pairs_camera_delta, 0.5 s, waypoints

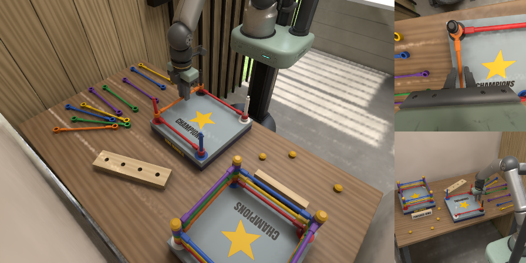R -48 -134 880, 2 67 74, 70 52 -48, 20. Base. Camera 654, -2 -67 -74

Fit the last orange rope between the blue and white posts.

position x=-3 y=-18 z=-20 rotation rx=+0.4 ry=+0.3 rz=+0.4 grip=-1 | base forward=+0 left=+1 turn_left=+0.0
